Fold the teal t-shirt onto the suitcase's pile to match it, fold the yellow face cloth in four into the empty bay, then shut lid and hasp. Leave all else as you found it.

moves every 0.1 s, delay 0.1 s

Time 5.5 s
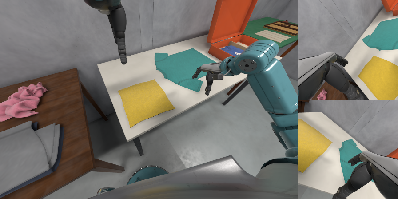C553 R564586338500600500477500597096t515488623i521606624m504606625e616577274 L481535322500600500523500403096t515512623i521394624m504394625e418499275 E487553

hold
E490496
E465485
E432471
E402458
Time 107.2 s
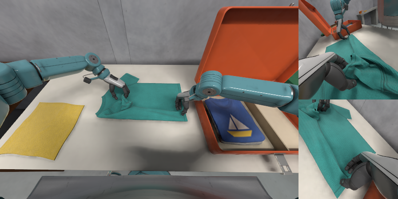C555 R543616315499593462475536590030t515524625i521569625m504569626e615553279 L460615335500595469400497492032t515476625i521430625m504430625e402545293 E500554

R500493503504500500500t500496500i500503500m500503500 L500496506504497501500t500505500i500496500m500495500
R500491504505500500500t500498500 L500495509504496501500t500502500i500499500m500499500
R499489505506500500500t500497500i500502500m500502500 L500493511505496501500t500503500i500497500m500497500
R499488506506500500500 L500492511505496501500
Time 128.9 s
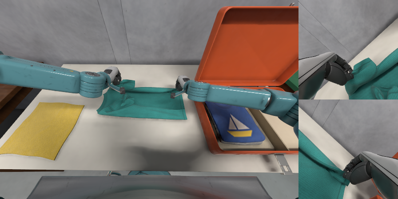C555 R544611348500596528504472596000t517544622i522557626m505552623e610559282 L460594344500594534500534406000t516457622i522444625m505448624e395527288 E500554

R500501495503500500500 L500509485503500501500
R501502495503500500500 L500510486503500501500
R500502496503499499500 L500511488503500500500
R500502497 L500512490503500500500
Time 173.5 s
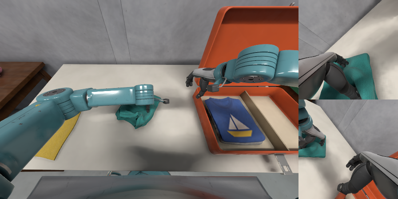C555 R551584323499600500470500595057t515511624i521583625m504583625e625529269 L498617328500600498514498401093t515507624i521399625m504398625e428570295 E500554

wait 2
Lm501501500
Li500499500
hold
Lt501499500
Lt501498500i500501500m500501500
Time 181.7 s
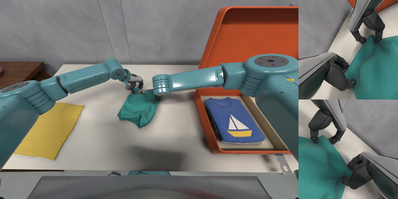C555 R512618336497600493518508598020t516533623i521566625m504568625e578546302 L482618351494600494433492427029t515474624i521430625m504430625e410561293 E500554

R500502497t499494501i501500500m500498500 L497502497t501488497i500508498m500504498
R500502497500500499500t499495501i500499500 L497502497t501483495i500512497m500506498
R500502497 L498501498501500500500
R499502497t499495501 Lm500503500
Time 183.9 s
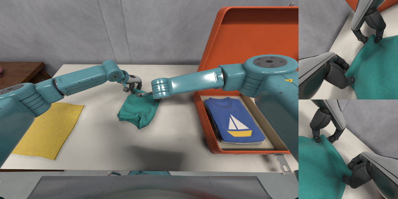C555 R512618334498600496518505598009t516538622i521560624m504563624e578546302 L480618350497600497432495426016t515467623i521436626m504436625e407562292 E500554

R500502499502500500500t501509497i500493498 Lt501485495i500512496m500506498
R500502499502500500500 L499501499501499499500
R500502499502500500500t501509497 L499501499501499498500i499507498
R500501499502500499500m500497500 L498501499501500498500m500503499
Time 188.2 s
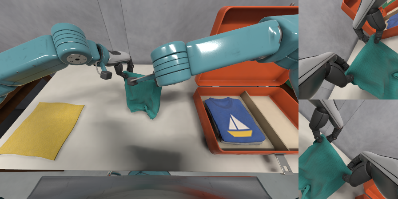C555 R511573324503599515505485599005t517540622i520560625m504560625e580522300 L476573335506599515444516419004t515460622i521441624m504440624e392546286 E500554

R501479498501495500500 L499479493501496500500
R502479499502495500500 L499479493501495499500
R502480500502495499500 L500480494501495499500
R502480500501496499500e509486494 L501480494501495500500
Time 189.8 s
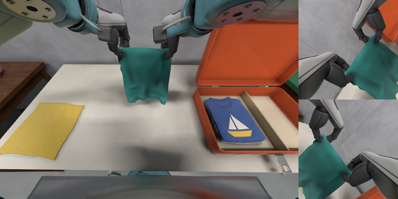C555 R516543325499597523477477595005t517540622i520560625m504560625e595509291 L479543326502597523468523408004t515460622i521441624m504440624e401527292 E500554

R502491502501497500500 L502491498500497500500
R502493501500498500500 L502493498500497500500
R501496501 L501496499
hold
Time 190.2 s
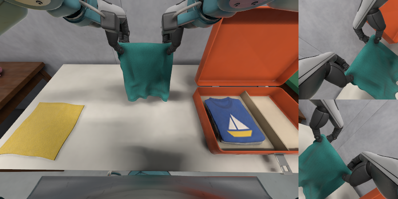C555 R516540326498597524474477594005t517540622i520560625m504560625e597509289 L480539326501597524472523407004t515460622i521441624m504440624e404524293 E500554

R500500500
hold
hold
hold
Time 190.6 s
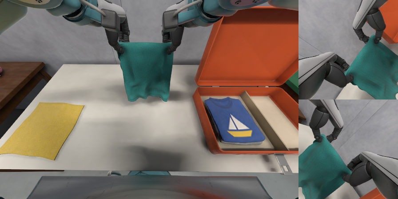C555 R516540326498597524473477594005t517540622i520560625m504560625e597509289 L480539326501597524472523407004t515460622i521441624m504440624e404523294 E500554

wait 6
B498496500
B496488500
B492478500
B489470500
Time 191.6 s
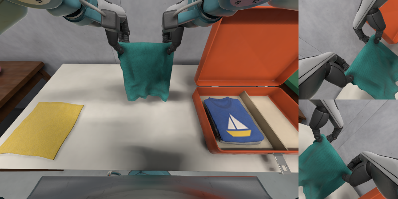C555 R517540326499597523473477594005t517540622i520560625m504560625e598509289 L480539326501597523472523407004t515460622i521441624m504440624e405523293 E500554

B486463500
B484456500
B482450500
B480445500
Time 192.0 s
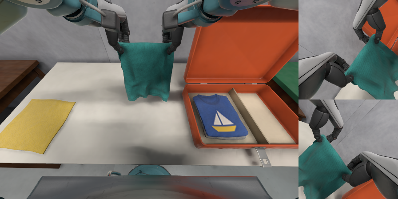C555 R517540326499597523473477594005t517540622i520560625m504560625e597509289 L480539326501597524472523407004t515460622i521441624m504440624e404523293 E500554

B478441500
B477438500
B477436500
R501500500 B477436499
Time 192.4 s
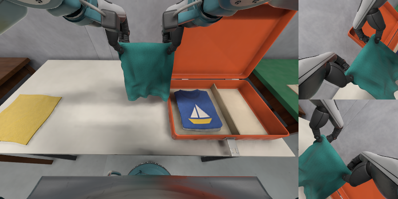C555 R517540326498597524473477594005t517540622i520560625m504560625e597509289 L480539326501597524472523407004t515460622i521441624m504440624e404523294 E500554

B477437499
B478439500
B479442500
B480446500
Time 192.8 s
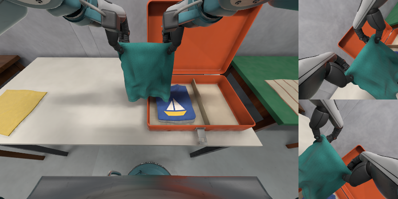C555 R517540326498597524473477594005t517540622i520560625m504560625e597509289 L480539326501597524472523407004t515460622i521441624m504440624e404523294 E500554

B482451500
B485458500
B487465500
B490473500
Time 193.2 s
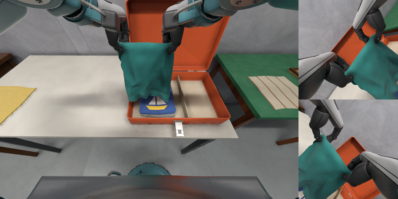C555 R516540326498597524473477594005t517540622i520560625m504560625e597509289 L480539326501597524472523407004t515460622i521441624m504440624e403523294 E500554

B493481500
B496490500
hold
hold
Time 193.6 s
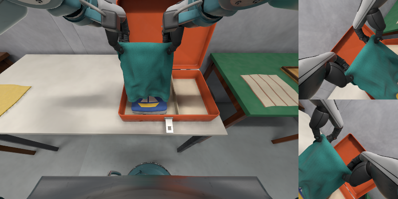C555 R516540326498597524473477594005t517540622i520560625m504560625e597509289 L480539326501597524472523407004t515460622i521441624m504440624e403523294 E500554

hold
hold
hold
hold
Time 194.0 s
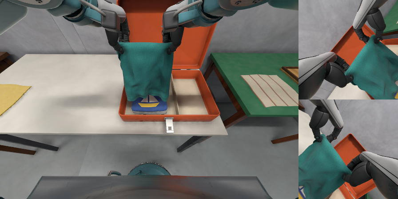C555 R517540326498597524473477594005t517540622i520560625m504560625e597509289 L480539326501597524472523407004t515460622i521441624m504440624e404523294 E500554

hold
hold
hold
hold
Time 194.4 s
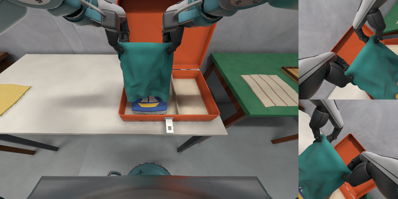C555 R517540326498597524473477594005t517540622i520560625m504560625e597509289 L480539326501597524472523407004t515460622i521441624m504440624e404523294 E500554

hold
hold
hold
hold
hold
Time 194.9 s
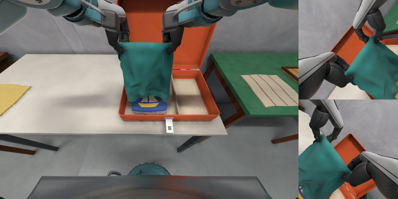C555 R517540326498597524473477594005t517540622i520560625m504560625e597509289 L480539326501597524472523407004t515460622i521441624m504440624e404523294 E500554

hold
R501500504 L500501504
R502500508501499499500 L501501508501499500500
R503501511502499499500 L501502511502499500500
R503502512 L502502512
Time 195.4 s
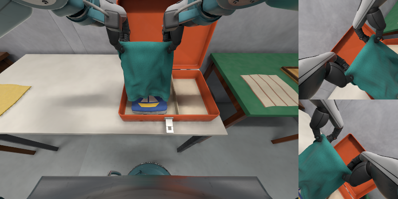C555 R517540328499597524472476593005t517540622i520560625m504560625e597509289 L481540328501597524472524407004t515460622i521441624m504440624e404524294 E500554

R503503514502500500500 L502502514502500500500
R503503516502500500500 L502503516502500500500
R503504517502500500500 L502504517502500500500
R503505518502500500500 L503505518502500500500
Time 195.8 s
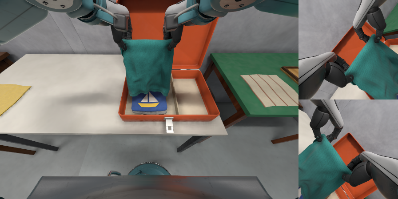C555 R518541334499596527472474593005t517540622i520560625m504560625e598511290 L482541334501596527472526407004t515460622i521441624m504440624e405525295 E500554

R503505519503500500500 L503506519503500500500
R503506519503501500500 L502506519503500499500
R502507519503500500500 L501506519503500499500
R501507519503500500500e500506502 L501507519503500500500
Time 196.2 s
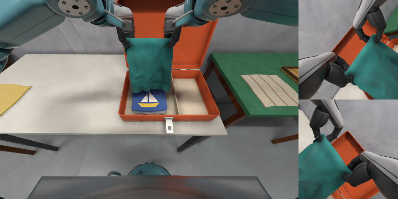C555 R519543342499595530473471592005t517540622i520560625m504560625e598515291 L483543342501595530472529408004t515460622i521441624m504440624e406528296 E500554

R501507519503500501500e500503501 L501508519504500500500
R501508518504500500500e500506502 L500508519504500500500
R501509518504500500500e497509504 L499509519503500500500
R500509518504500500500e499508503 L500508518503500500500
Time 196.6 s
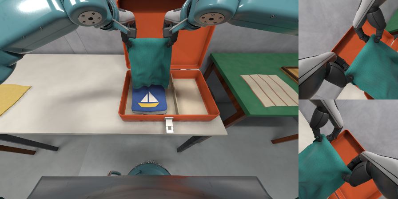C555 R520547351499594535473467590005t517540622i520560625m504560625e598517292 L483547351501594534472533410004t515460622i521441624m504440624e407531296 E500554

R500510516503500500500 L500510516504500500500
R500510515503500500500 L500511515504500500500
R500510515503500500500 L499510514503500500500
R501510513503500500500 L500510513503500500500
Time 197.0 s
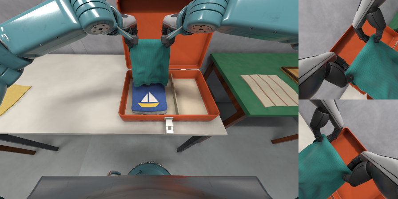C555 R520551358499592538473463589005t517540622i520560625m504560625e597521293 L483551358500592539472537412004t515460622i521441624m504440624e408534297 E500554

R501509512503500501500 L500509512503500499500
R500509510503500500500 L500509510503500499500
R500508509503500500500 L499508509503500500500
R500507507 L499506507
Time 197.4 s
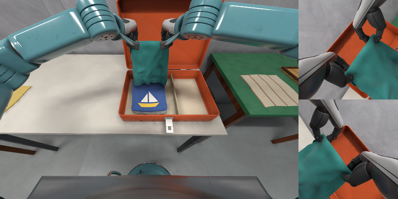C555 R520555363499591542473459587005t517540622i520560625m504560625e596524295 L483555363501591542472541413004t515460622i521441624m504440624e408538297 E500554

R500504504501500500500 L500503504
hold
hold
hold
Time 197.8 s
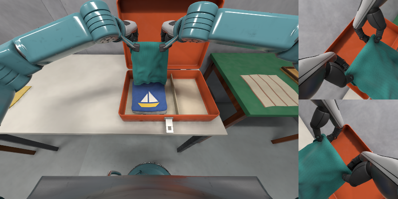C555 R520556364499590543473458587005t517540622i520560625m504560625e595526295 L483556364501590543472542414004t515460622i521441624m504440624e408539297 E500554

hold
hold
hold
hold
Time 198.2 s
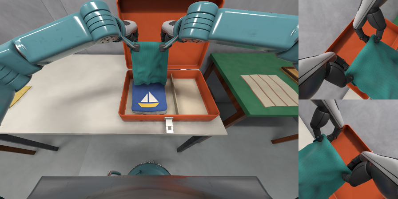C555 R520556364499590543473458587005t517540622i520560625m504560625e595526295 L483556364501590543472542414004t515460622i521441624m504440624e408539297 E500554

hold
hold
hold
hold
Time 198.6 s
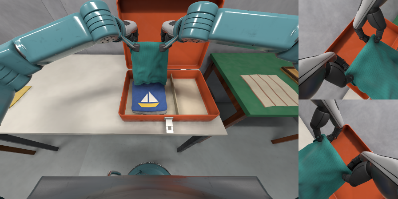C555 R520556364499590543473458587005t517540622i520560625m504560625e595526295 L483556364501590543472542414004t515460622i521441624m504440624e408539297 E500554

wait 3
R500497502 L500498502
R500495504 L499495504
R499493507 L499493507e501493501
R499492508 L499492508
R499493510 L498493509
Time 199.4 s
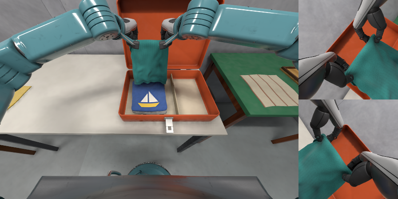C555 R519554366499590543472458587005t517540622i520560625m504560625e594524296 L483554366501590543472542414004t515460622i521441624m504440624e409537297 E500554

R499495511 L498495510
R499498512 L498498512
R499500512e495499502 L498499513
R499500513e494497502 L498500513
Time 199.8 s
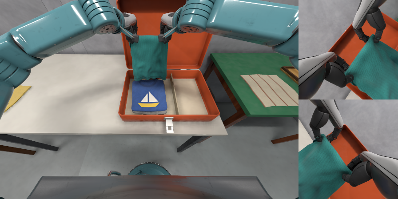C555 R519552370499590543473458587005t517540622i520560625m504560625e592524296 L482552370501590543472542414004t515460622i521441624m504440624e410536298 E500554

R498499513 L498500513
R499500512 L498500512
R500500511 L499500512
R500500510 L499500510
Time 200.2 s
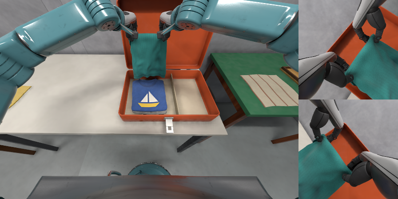C555 R518552376499590543473458587005t517540622i520560625m504560625e589524298 L482552376501590543472542413004t515460622i521441624m504440624e412536299 E500554

R499500508 L499499508
R499500505
hold
L500500500
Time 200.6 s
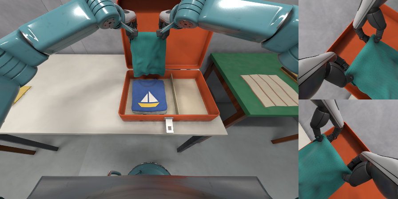C555 R518552379499590543473458587005t517540622i520560625m504560625e587524298 L481552379501590543472542414004t515460622i521441624m504440624e413536299 E500554

hold
hold
hold
hold
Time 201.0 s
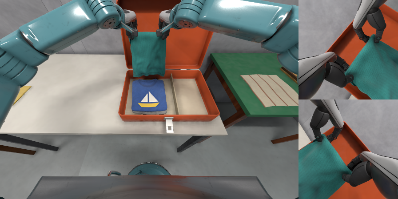C555 R518552379499590543473458587005t517540622i520560625m504560625e587524298 L481552379501590543472542414004t515460622i521441624m504440624e413536299 E500554

hold
hold
hold
hold
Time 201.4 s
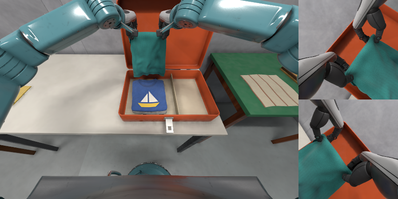C555 R518552379499590543473458587005t517540622i520560625m504560625e587524298 L481552379501590543472542414004t515460622i521441624m504440624e413536299 E500554

hold
hold
hold
hold
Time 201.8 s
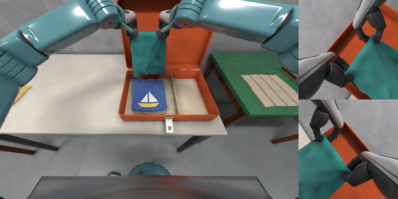C555 R518552379499590543473458587005t517540622i520560625m504560625e587524298 L481552379501590543472542414004t515460622i521441624m504440624e413536299 E500554

hold
hold
R500503499 L500503499
R500506498 L500506498
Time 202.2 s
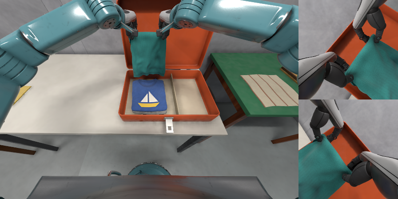C555 R518552379499590543473458587005t517540622i520560625m504560625e587524298 L481552379501590543472542414004t515460622i521441624m504440624e413536299 E500554

R501508497 L499508497
R501509496 L500509496
R501509495 L500510495
R500509495 L500509495
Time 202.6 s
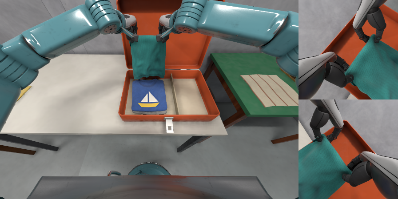C555 R518556378499590543473458587005t517540622i520560625m504560625e588526298 L481556378501590543472542414004t515460622i521441624m504440624e412538299 E500554

R500508494 L500508494
R500508492 L499508492
R500507490 L499507490
R501507488 L500506488e493501497
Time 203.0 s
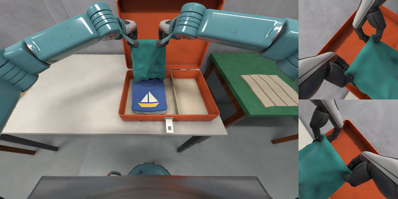C555 R518559375499590544473458586005t517540622i520560625m504560625e590528298 L481559375501590543472542414004t515460622i521441624m504440624e411540298 E500554

R501506487e507500497 L501506486e493500497
R501506485e507500497 L500506485
R501506483e507501497 L500506484
R501506483e507502497 L501506483
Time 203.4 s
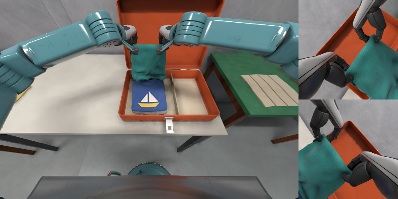C555 R518562369499590544473458586005t517540622i520560625m504560625e592528297 L481562369501590544472542414004t515460622i521441624m504440624e408541297 E500554

R501506483e506502497 L501507482
R500507482e506503497 L500507482
R501508482e506503497 L500507482
R501508483 L501508483
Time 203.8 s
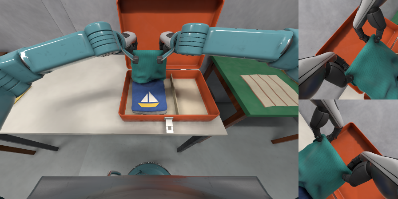C555 R518565361499590544473458586005t517540622i520560625m504560625e595530296 L482565361501590544472542414004t515460622i521441624m504440624e406543296 E500554

R501509484 L500509484
R500510484 L500510484
R501510483 L501510484
R501510483 L501510483
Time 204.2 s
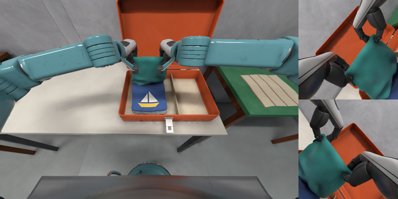C555 R518569354499590544473458586005t517540622i520560625m504560625e597532295 L482569354501590544472542414004t515460622i521441624m504440624e404545294 E500554

R501511484 L500511483
R501512484 L500511484
R501511485e502504499 L500512485
R501511485e502503499 L501511485
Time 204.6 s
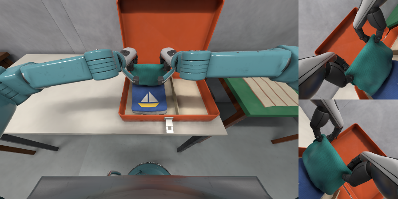C555 R519573347499590544473458586005t517540622i520560625m504560625e599535294 L482573347501590544472542414004t515460622i521441624m504440624e403549293 E500554

R500511485e500505500 L501512485
R500512485e500507500 L501512485
R501512486e501507499 L500512486
R501511487e501507499 L500511486
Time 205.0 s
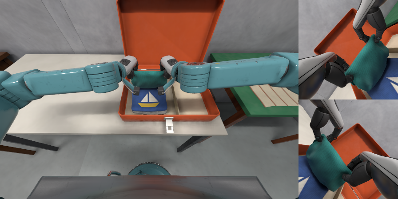C555 R519578341499590544473458586005t517540622i520560625m504560625e599537294 L483578341501590544472542414004t515460622i521441624m504440624e402552292 E500554

R500512487e500507500 L500511487
R500512487 L500512488
R500511488 L500512488
R501511489 L500511488
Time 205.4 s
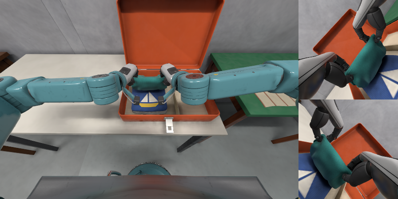C555 R519583335499590544473458586005t517540622i520560625m504560625e600540293 L483583335501590544472542414004t515460622i521441624m504440624e402555291 E500554

R501512489 L500511489e499505498
R501511490 L500511491e500504498
R500511490 L501510491e500505499
R500510491 L501510491
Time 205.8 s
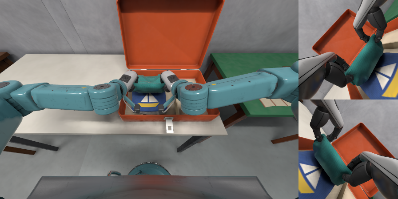C555 R519588331499590544473458586005t517540622i520560625m504560625e600543293 L483588331501590544472542414004t515460622i521441624m504440624e401558290 E500554

R501510492 L500510492
R501509493 L500509492
R501508493 L500508493
R500508494 L500508494
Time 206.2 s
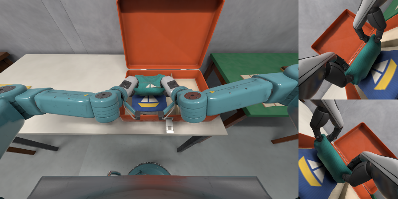C555 R520592328499590544473458586005t517540622i520560625m504560625e599547293 L483592328501590544472542414004t515460622i521441624m504440624e402560289 E500554

R500507495 L500507495
R500505496 L500506495
R501503497
hold
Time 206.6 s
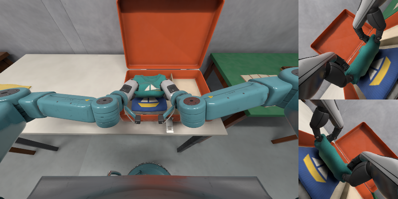C555 R519594326499590544473458586005t517540622i520560625m504560625e599549293 L483594325501590544472542414004t515460622i521441624m504440624e402563288 E500554

L500500500
R500500500
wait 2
R500502499 L500502499
R500504497499500500500 L500504497
R500506496e499499501 L500506496499500500500
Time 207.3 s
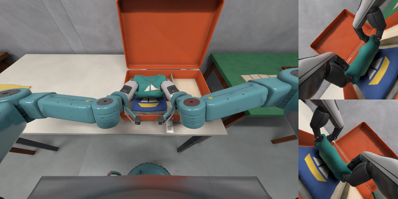C555 R520595325499590543473458587005t517540622i520560625m504560625e599549293 L483595325501590543472542414004t515460622i521441624m504440624e402563288 E500554

R500506495499500500500e499499501 L500506495498500500500
R500506494498500500500e500503499 L499507494498500500500
R500508493e500506499 L500507494498500500500
R501507494498500500500 L500507494
